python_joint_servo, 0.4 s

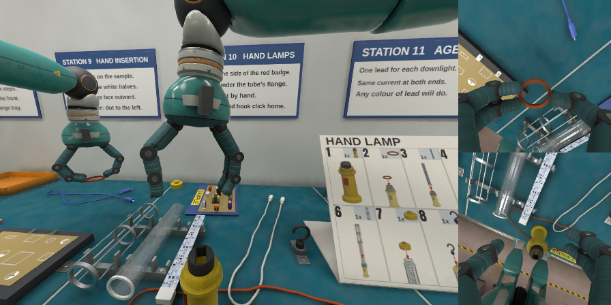R joints 101 30 -73 89 98 -86 148, 430 49 187, -5 9 -100, 37 -93 -10, 82, tips 0 -51 145, 12 49 147, -12 49 146. L joints 89 54 -78 51 -84 84 -37, 608 345 129, -1 0 -100, 61 -79 0, 33, tips 0 27 130, 12 -23 131, -12 -24 130. Torso joints 476. Base. Camera 201 -1 283, 98 -1 -20, -1 -100 0
right.servo_j([1.759, 0.528, -1.274, 1.548, 1.707, -1.506, 2.577])
right.gripper.move(0.082)
right.move_thumb(0.000, -0.051, 0.145)
right.move_index(0.012, 0.049, 0.147)
right.move_middle(-0.012, 0.049, 0.146)
left.servo_j([1.556, 0.939, -1.370, 0.897, -1.458, 1.473, -0.640])
left.gripper.move(0.033)
left.move_thumb(0.000, 0.027, 0.130)
left.move_index(0.012, -0.023, 0.131)
left.move_middle(-0.012, -0.024, 0.130)
torso.move(0.476)
base.move(0.000, 0.000, 0.000)

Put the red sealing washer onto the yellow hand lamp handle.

right.servo_j([1.758, 0.525, -1.275, 1.541, 1.706, -1.505, 2.573])
right.move_index(0.012, 0.049, 0.146)
left.servo_j([1.556, 0.932, -1.370, 0.883, -1.458, 1.474, -0.647])
left.gripper.move(0.018)
left.move_thumb(0.000, 0.023, 0.128)
left.move_index(0.012, -0.020, 0.130)
left.move_middle(-0.012, -0.021, 0.129)
base.move(-0.036, -0.058, 0.100)
